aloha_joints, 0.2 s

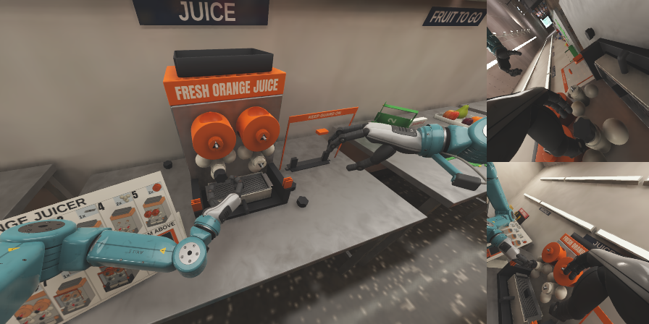R joints 78 75 -63 106 138 -42 -54, 505 -228 342, 26 51 -82, 37 73 58, 57, tips 16 11 124, 24 82 125, 6 83 125. L joints 62 36 -98 121 -47 -74 22, 520 88 207, 94 33 -7, -34 91 -22, 53, tips 15 -13 124, 24 -81 125, 7 -81 125. Torso joints 278. Base. Head 3 39. Camera 165 4 594, 77 4 -63, 5 -100 0
[1.087, 0.632, -1.704, 2.120, -0.828, -1.298, 0.389, 0.55, 0.015, -0.013, 0.124, 0.024, -0.081, 0.125, 0.007, -0.081, 0.125, 1.367, 1.302, -1.101, 1.853, 2.409, -0.733, -0.942, 0.59, 0.016, 0.011, 0.124, 0.024, 0.082, 0.125, 0.006, 0.083, 0.125, 0.278, 0.000, 0.000, 0.000, 0.048, 0.687]

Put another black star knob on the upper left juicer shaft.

[1.152, 0.688, -1.649, 2.251, -0.563, -1.282, 0.313, 0.55, 0.015, -0.012, 0.124, 0.024, -0.081, 0.125, 0.007, -0.081, 0.125, 1.365, 1.302, -1.102, 1.852, 2.409, -0.732, -0.943, 0.59, 0.015, 0.010, 0.124, 0.024, 0.082, 0.125, 0.006, 0.083, 0.125, 0.278, 0.000, 0.000, 0.000, 0.046, 0.687]
